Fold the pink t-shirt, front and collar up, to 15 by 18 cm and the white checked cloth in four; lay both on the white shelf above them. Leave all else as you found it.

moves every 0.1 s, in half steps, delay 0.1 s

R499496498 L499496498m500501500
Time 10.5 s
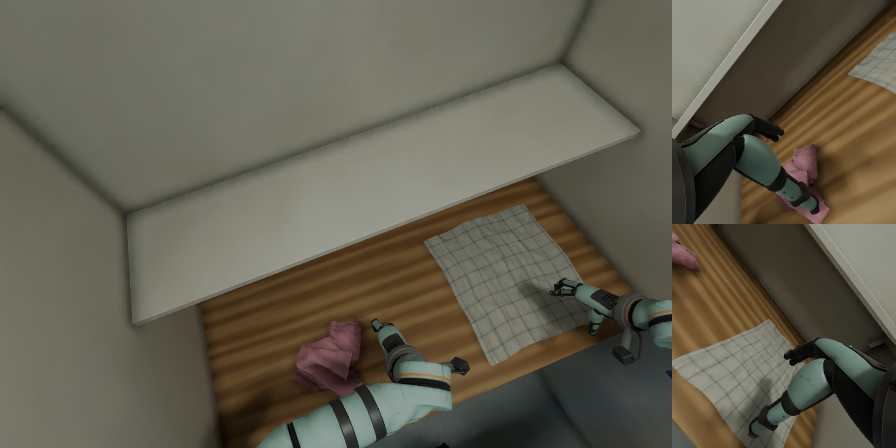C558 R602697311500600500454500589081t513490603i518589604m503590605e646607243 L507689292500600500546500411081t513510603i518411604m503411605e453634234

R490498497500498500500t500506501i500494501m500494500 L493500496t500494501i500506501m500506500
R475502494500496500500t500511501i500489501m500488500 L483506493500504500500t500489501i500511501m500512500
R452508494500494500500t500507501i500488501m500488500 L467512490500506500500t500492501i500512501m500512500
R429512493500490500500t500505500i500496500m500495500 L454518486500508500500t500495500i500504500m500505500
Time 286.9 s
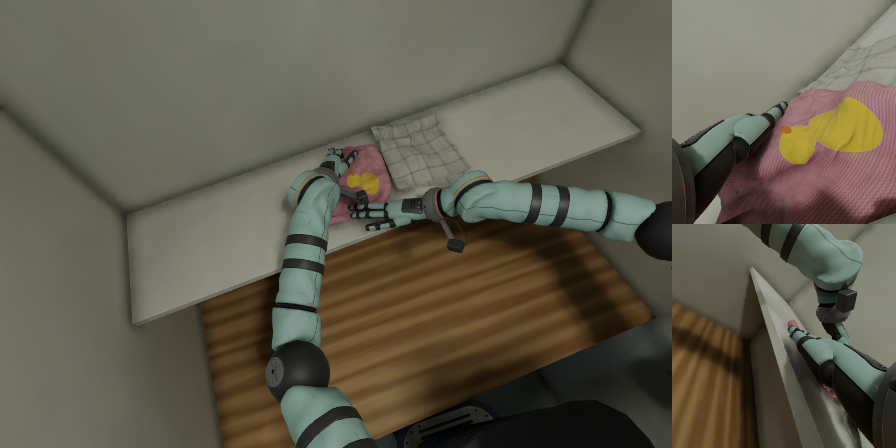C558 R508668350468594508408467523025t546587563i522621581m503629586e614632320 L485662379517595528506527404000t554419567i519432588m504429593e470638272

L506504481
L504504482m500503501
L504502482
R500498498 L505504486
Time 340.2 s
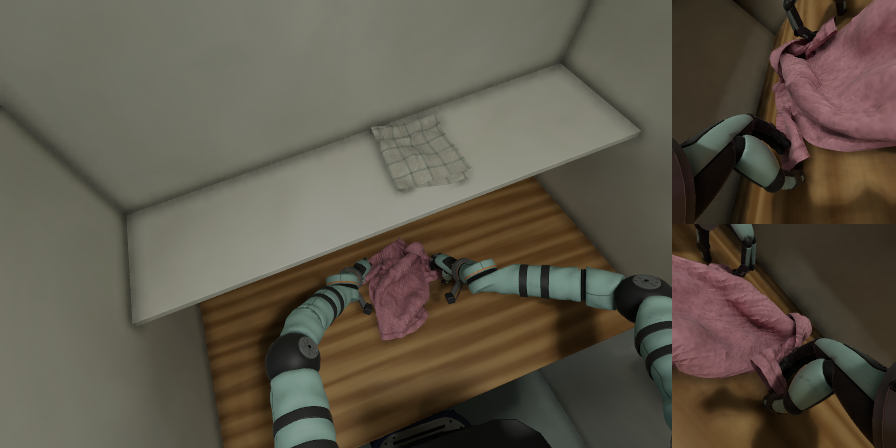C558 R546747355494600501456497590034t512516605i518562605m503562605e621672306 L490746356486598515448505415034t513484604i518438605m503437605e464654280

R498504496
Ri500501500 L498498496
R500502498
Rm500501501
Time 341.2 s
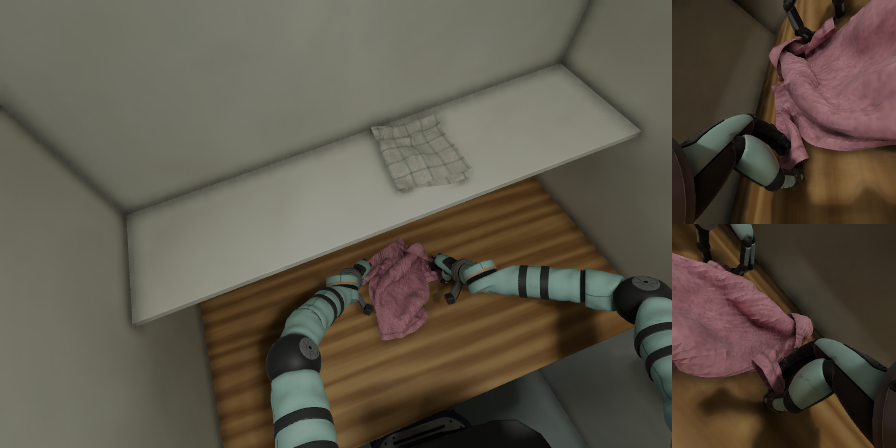C558 R546747355494600501456496590026t513520605i517560605m503559605e621673306 L490747356486598515448505415026t513480604i518441606m503441605e464655280

Rt500505500m500495500 L500498496i500506500m500505500
Rt500505500i500495500m500495500 Lt500497500i500506499m500505500
Rt500505500i500494500m500495500 L500500496t500497500i500507499m500505500
R500504496t500505500i500494500m500495500 Lt500497500i500506500m500505500
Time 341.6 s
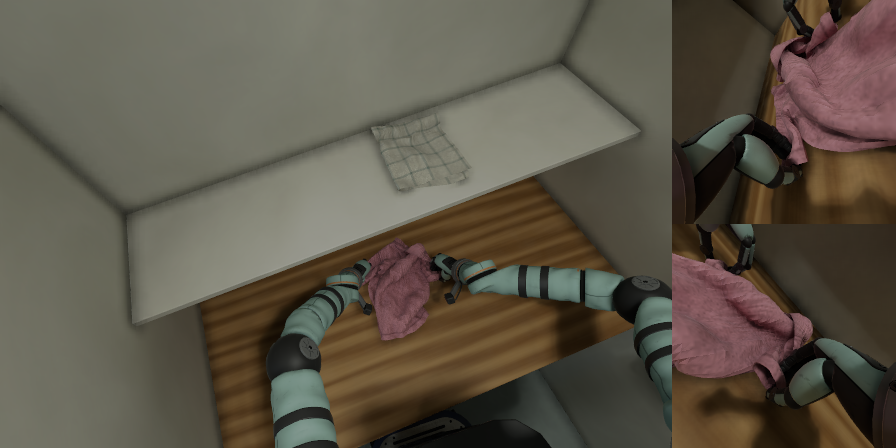C558 R546747355494600501456496590015t513526605i517555606m503553605e621673306 L490747356486598515448505415017t513477604i518448605m504447605e465655280

Rt500505500i500494500m500495500 Lt500497500m500505500
Rt500506500i500493500m500495500 L498500496t500496500i500505500m500505500
Rt500506500i500493500m500495500 L498502496t500496500i500506500m500505500
Rt500506499i500493499m500494499 Lt500496500i500506499m500505500
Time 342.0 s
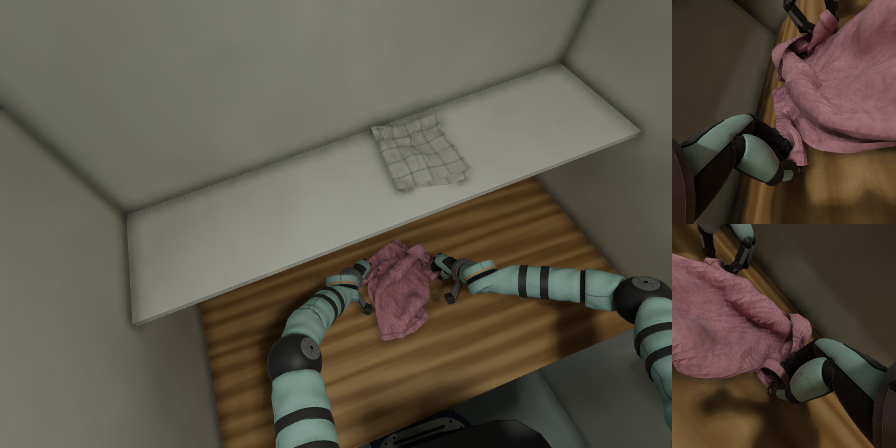C558 R546747355494600501456496590004t513531605i518549607m503547606e621672306 L490747356486598515448506415006t513473604i518453606m504454605e465655280

Rt500507499i500497498m500494499 Lt500496500i500508498m500505500
R500504496m500494499 L501500494t500496500i500507498m500505500
Rt500504499i500499499 L501500494t500495500i500501500m500505500
Rt500511496i500491498m501497498 Lt500494500
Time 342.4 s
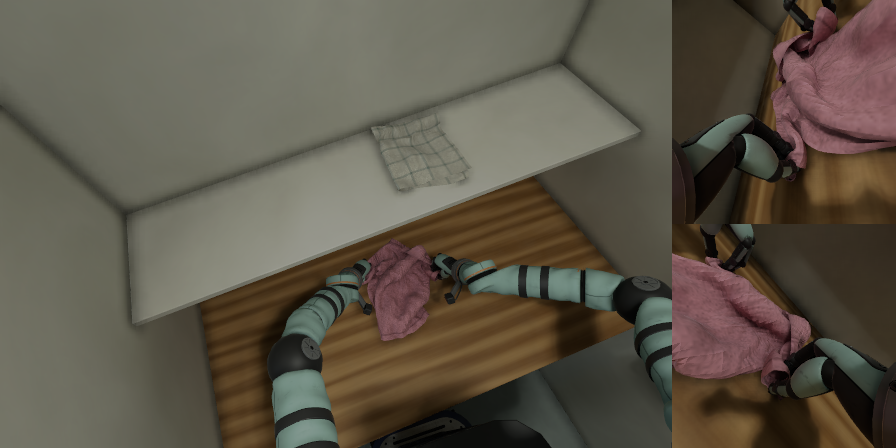C558 R546747355494600501456496590001t513532606i518548606m503544606e621672306 L490747356486598515448506415001t513471605i518458606m503459606e465655280

Rt501519493i499486496m501494497 L500502496t500490497i499506498m500504498
Rt502526488i498482493m501492495 Lt501481493i498513495m501507496
L500500496t502474488i498518491m501510494
Rt502527488 Lt503474489
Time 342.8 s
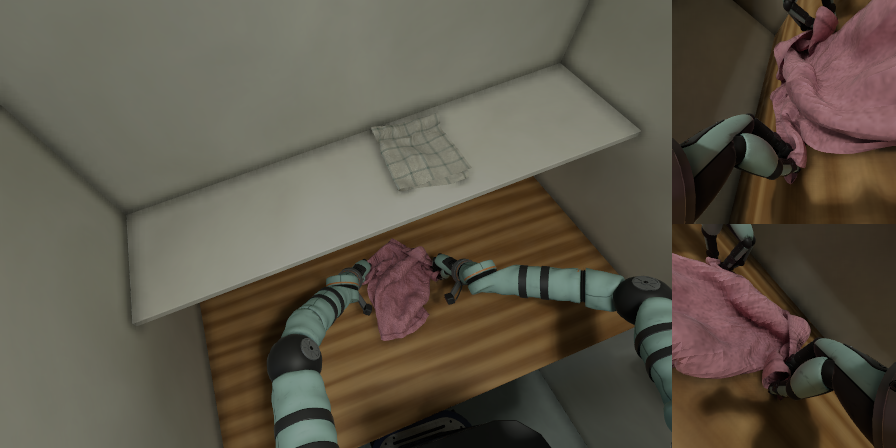C558 R546747355494600501456496590000t513532606i520544606m503543605e621672306 L490747356486598515448505415000t513470605i517458606m504460606e465655280

hold
L498502496
hold
R500504498
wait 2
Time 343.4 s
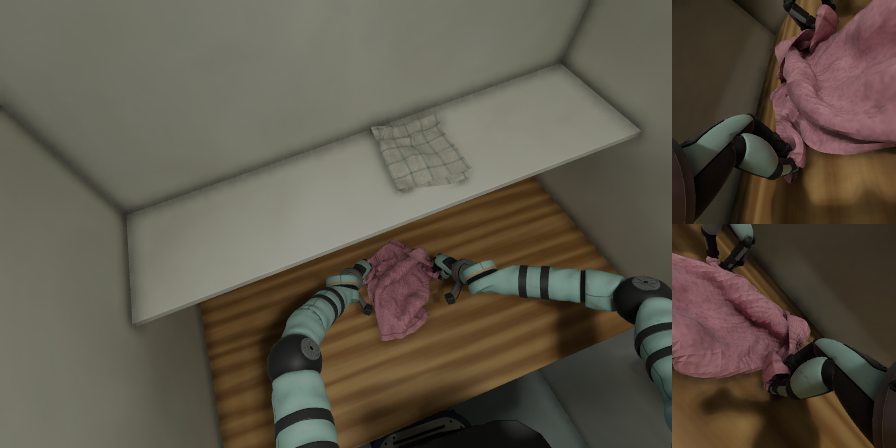C558 R546747355494600501456496590000t513532606i520543605m503543605e621672306 L490747356486598515448506415000t513470605i517458606m504460606e465655280

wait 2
R502496500500498500500 L496494496
R506486505500494498500 L495484493498498498500
R509470511502492498500 L491470491498496498500
R511458513502490498500 L490458485498494498500
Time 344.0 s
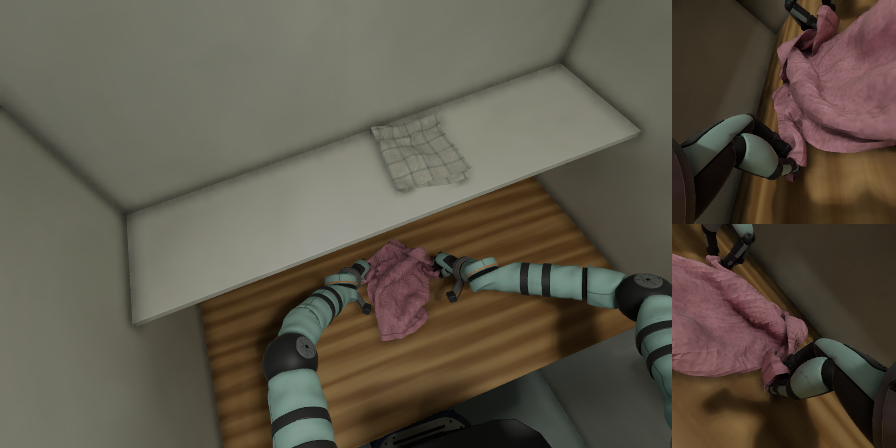C558 R547744357495600501453496588000t512532605i520543605m503543605e622670307 L489744355487598514449505414000t513470605i517458606m504460606e461652280

R511454511502490496500 L490452481498494496500
R511454509502490496500 L492454479498496496500
R511456507500488496500 L490458479496496496500
R511458507500490496500 L490460481496494496500
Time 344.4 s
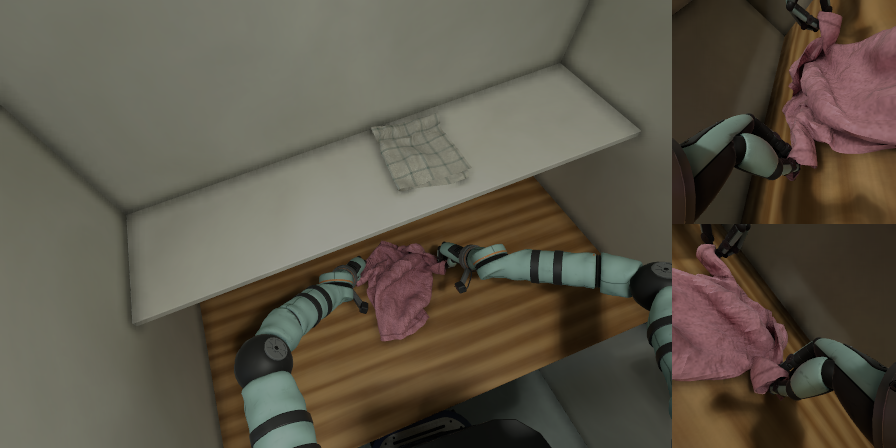C558 R550735359497600502445497584000t513532605i520543605m503543605e625662309 L486734352489599512453505412000t513470605i517458605m504460606e453644277

R511460507502490498500 L490460479498492496500
R514460505502490500500 L490460477498492496500
R512460501500492502500 L491462475498490496500
R512462499500492500500 L493462471498490496500
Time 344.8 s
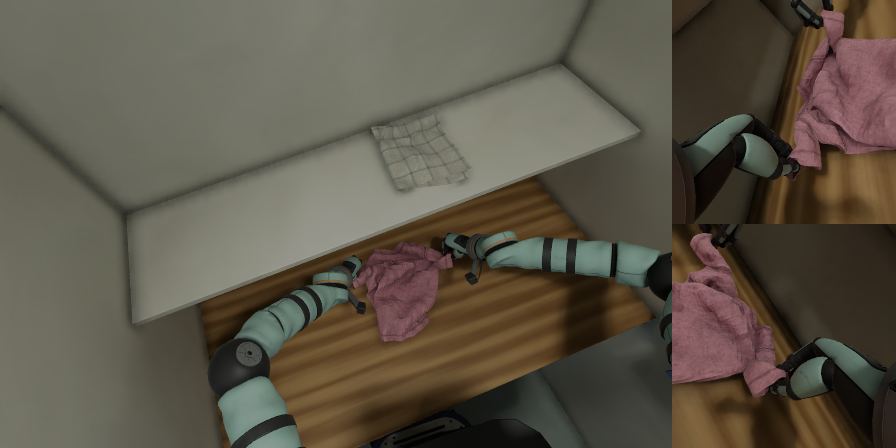C558 R553726361497600503439496579000t513532605i520543605m503543605e629655310 L484726348491599510459505409000t513470605i517458605m504460606e445639273

R512462499500492500500e510466503 L495462469498490496500
R512462497500492500500e512466501 L495464469498490498500
R513464495500492500500e512472499 L493466467498490498500
R513466495502492502500e510474499 L496464465498490496500i498517492
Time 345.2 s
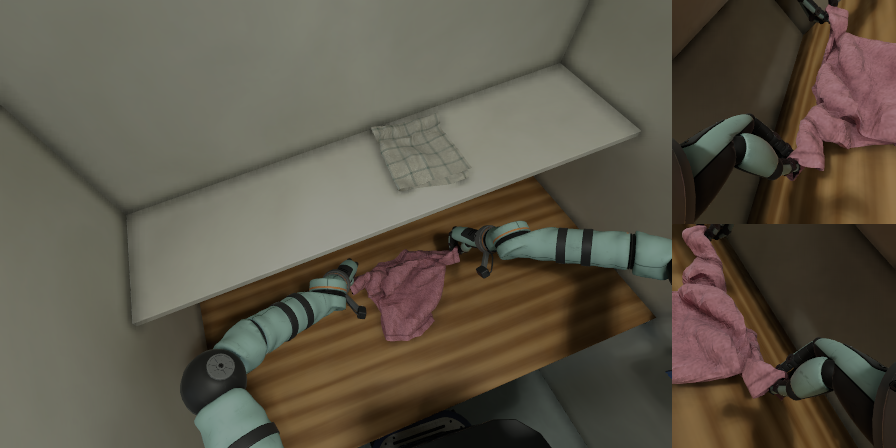C558 R555719361497600503435496575000t513532605i520543605m503543605e633648310 L483718341493599508466505406000t513470605i517458605m504460606e438634269

R511466493502492502500e512476497 L496466463498490496500
R509468491500492500500 L496470465498492498500
R509478493500494500500 L497478474498494498500t502474489
R505484494500496500500 L498486482498496498500
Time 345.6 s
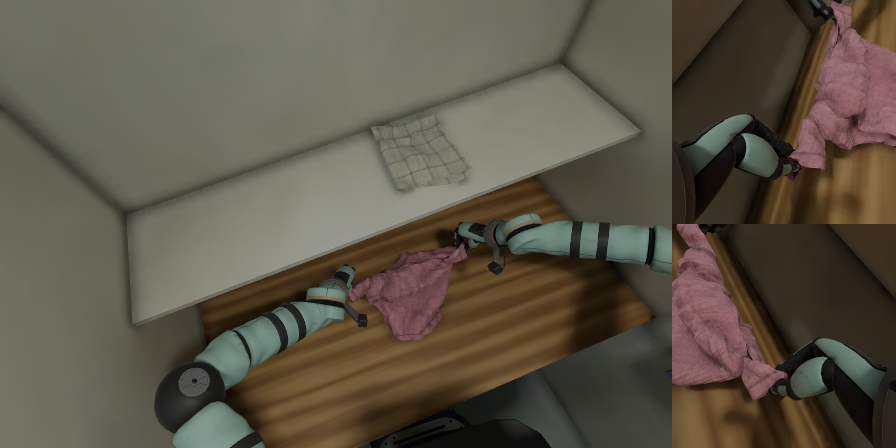C558 R558713360496600504430495572000t513532605i520543605m503543605e636643308 L482712334495600507473505404000t514471605i519458605m504460606e434630264

L499492490
R500496498
hold
hold
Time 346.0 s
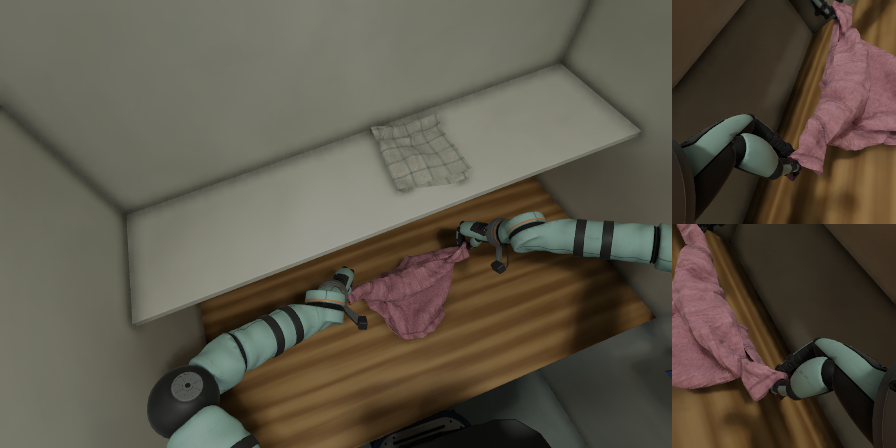C558 R558712360496600504430495571000t513532605i520543605m503543605e636642308 L482712333495600507473505404000t514471605i519458605m504460606e433630263

hold
hold
L500498498
hold
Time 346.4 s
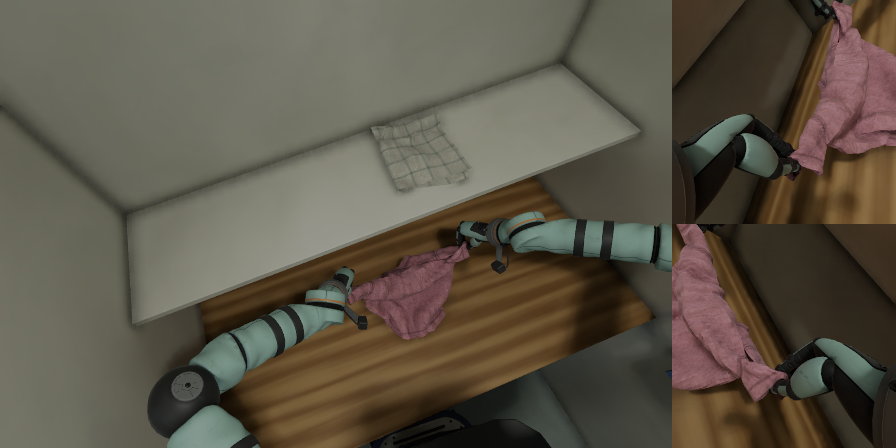C558 R558712360496600504430495571000t513532605i520543605m503543605e636642308 L482712333495600507473505404000t514471605i519458605m504460606e433630263

L500498500
hold
hold
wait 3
R503488492 L501490490500498500500
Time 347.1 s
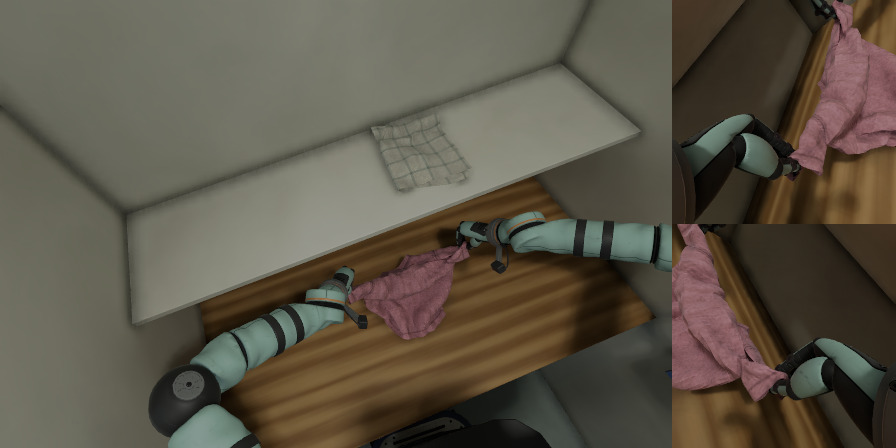C558 R558712360496600504430495571000t513532605i520543605m503543605e636642308 L482712334495600507473505404000t514471605i519458605m504460606e433630264

R505480486500498500500 L502480482500496498500
R508468481500496500500 L505468474500494498500e493476489
R511458475 L505460468500492498500
R511456471500498500500 L504456464500492498500
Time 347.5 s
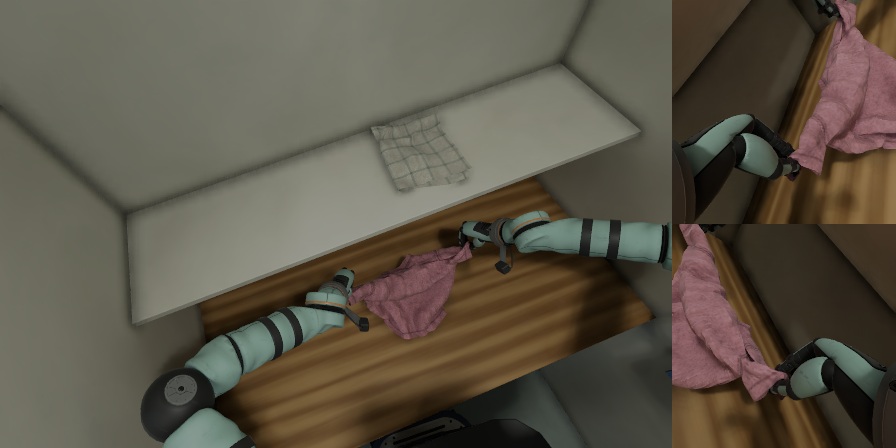C558 R560706356496600504429495570000t513532605i520543605m503543605e640638306 L483706329496600507478506403000t513471605i519458605m504460606e431625261

R511456471500496500500 L504458464498492496500
R511454473500496500500 L506456466498492496500
R511456473500496500500 L505456468498492498500
R513456473 L505456468498492498500
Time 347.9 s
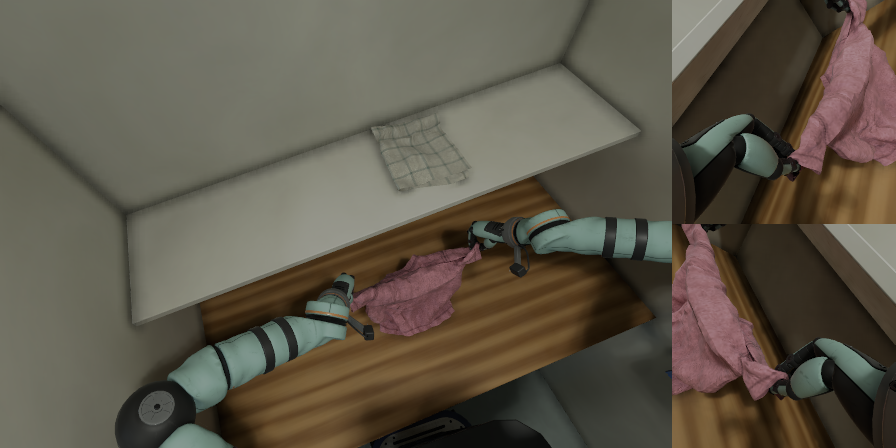C558 R562697351496600504427494568000t513532605i520543605m503543605e645632303 L484697322498600506483506402000t513471605i519458605m504460606e428620256

R513454473500496500500 L507456469500492496500
R511454471 L507456469500492496500
R511454471500496500500 L507456469498492498500
R511454473 L509454469498494500500
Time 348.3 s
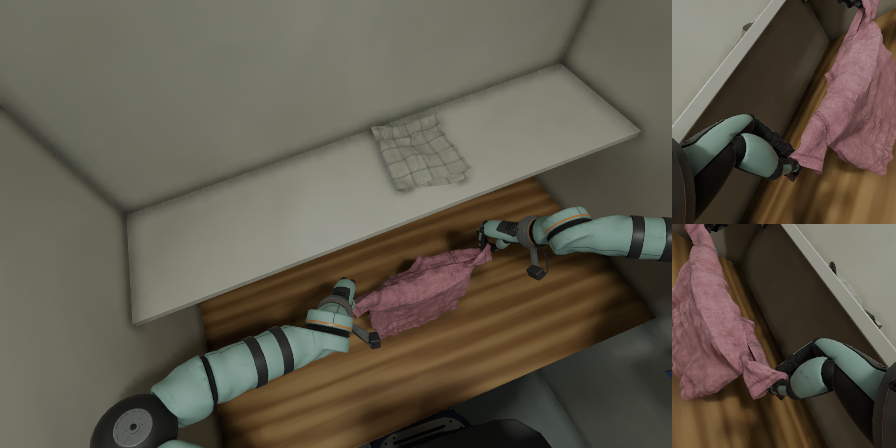C558 R565687345496600504425494566000t513532605i520543605m503543605e650626298 L486687315500600506491506401000t513471605i519458605m504460606e427614251

R511456471498498500500 L509454469500496500500e502464482
R511456471 L509456469
R511454471500498500500 L509454471500496500500
R509452473 L511454471
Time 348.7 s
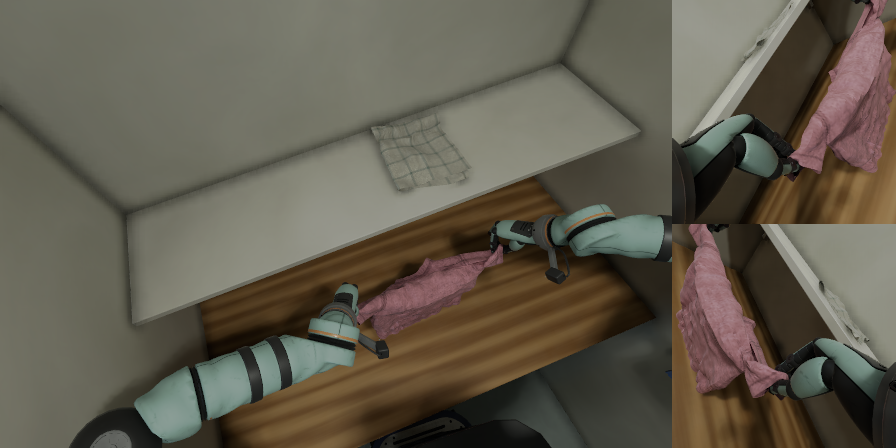C558 R567678340496600504424494565000t513532605i520543605m503543605e654621292 L488678309500600506493506400000t513471605i519458605m504460606e427606247

R509454471500498498500 L509454471498496500500
R511454471 L509454471
R511454471498498500500 L511454471500498500500
R509456471 L511454473500496500500
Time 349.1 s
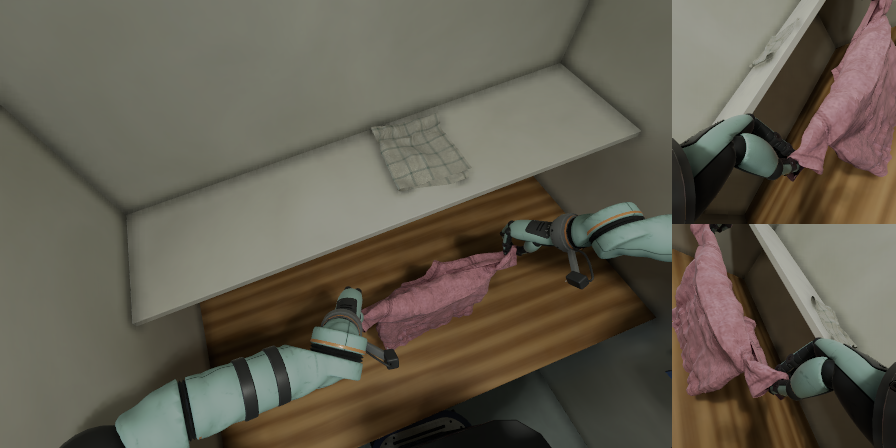C558 R570669334496600504424495564000t513532605i520543605m503543605e657616287 L490669303500600506495506400000t513471605i519458605m504460606e428600242

R509458475500498500500 L511458475
R506468481 L508468481500498500500
R503478486 L503480488
L501490494
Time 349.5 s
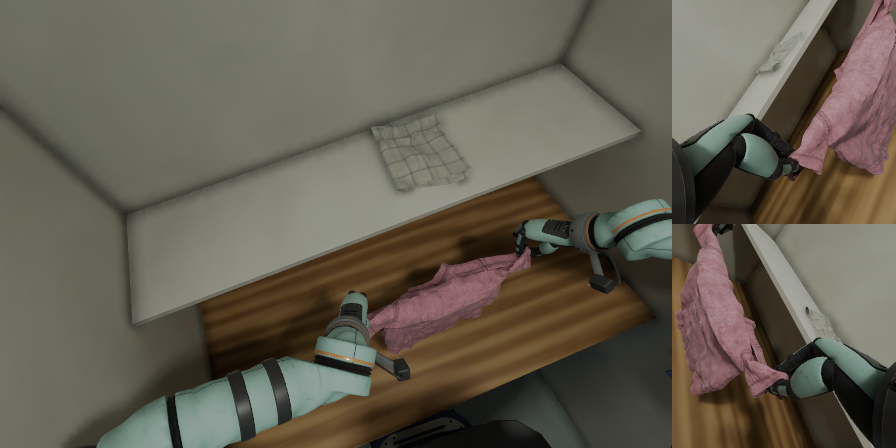C558 R572661328496600504423495564000t513532605i520543605m503543605e659614283 L492661299500600506498506400000t513471605i519458605m504460606e429595239

hold
hold
R500496498
hold
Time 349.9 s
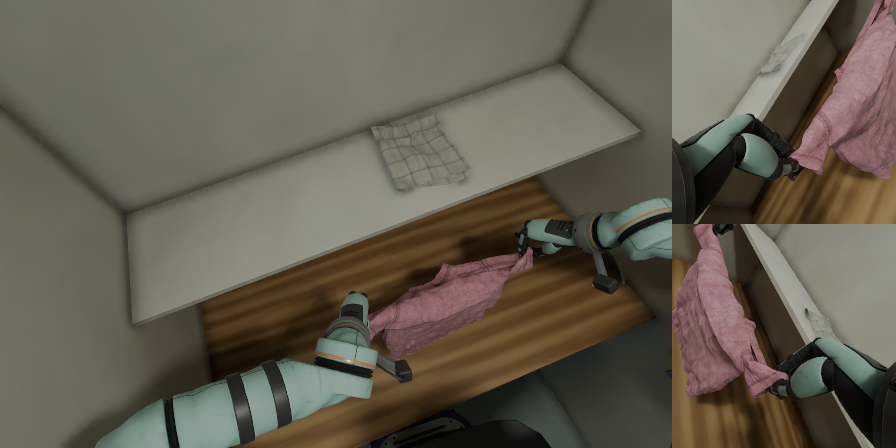C558 R572661329496600503423495563000t513532605i520543605m503543605e659614283 L492661299500600505498505400000t513471605i519458605m504460606e429595239

hold
hold
hold
hold
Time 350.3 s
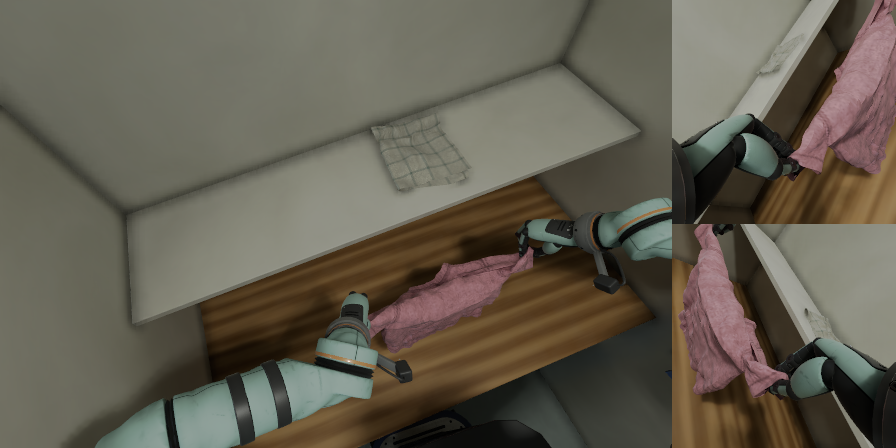C558 R572660329496600504423495563000t513532605i520543605m503543605e659614283 L492660298500600506497506400000t513471605i519458605m504460606e429595239

hold
hold
hold
hold
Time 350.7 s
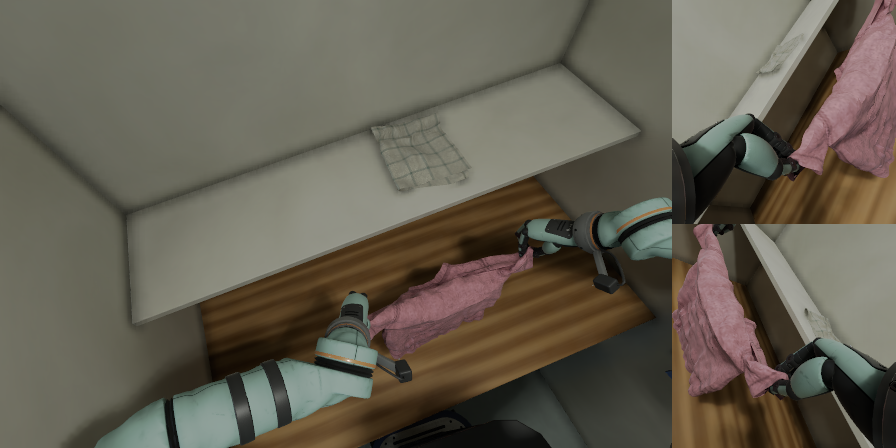C558 R572660329496600503423495563000t513532605i520543605m503543605e659614283 L492661299500600505498505400000t513471605i519458605m504460606e429595239

hold
hold
hold
hold
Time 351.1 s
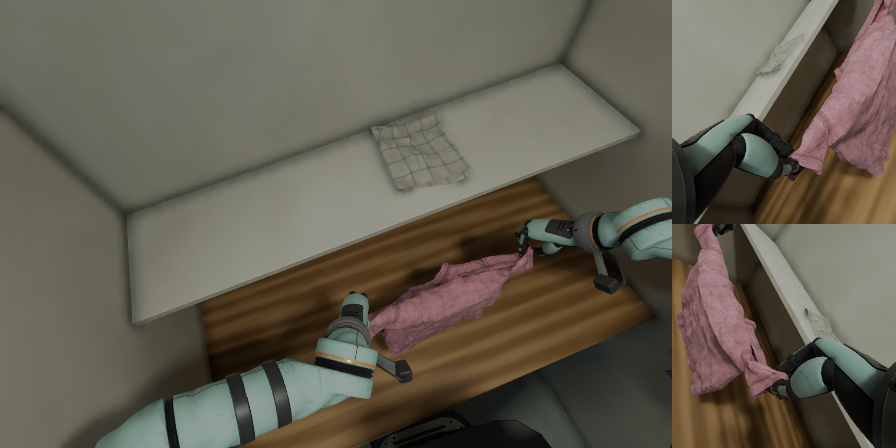C558 R572660329496600503423495563000t513532605i520543605m503543605e659614283 L492661299500600505497505400000t513471605i519458605m504460606e429595239

hold
hold
hold
hold
R501504494 L501504494500498500500
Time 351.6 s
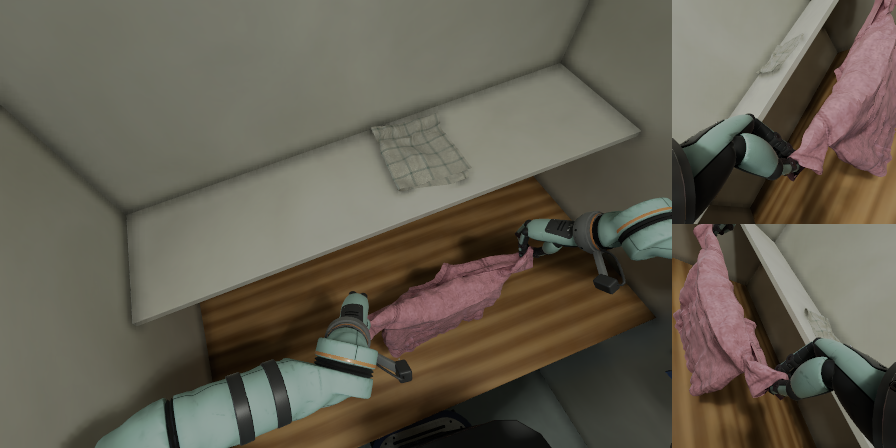C558 R572661329496600504423495563000t513532605i520543605m503543605e659614283 L492661298500600506498506400000t513471605i519458605m504460606e429595239

R501514492500502500500 L501514492
R503526490500506500500 L501526490
R503536488500508500500 L503534488500498500500
R503538486500506500500 L503538486
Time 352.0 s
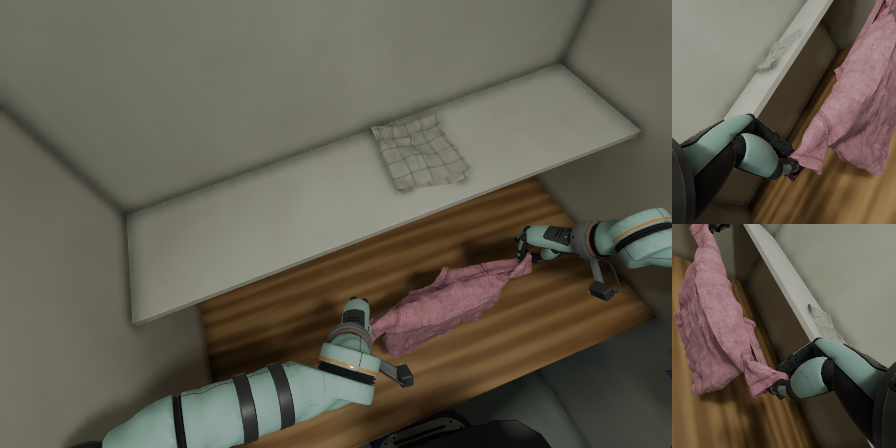C558 R572666327496600504425495566000t513532605i520543605m503543605e660615283 L493666297500600505499505400000t513471605i519458605m504460606e429597242

R503538486500506500500 L505540488500498500500e512502523
R503538488500508500500 L507540491e558438522
R503538490500508500500 L503538490500498500500e604392521
R505540492500506500500 L499538492e610408524
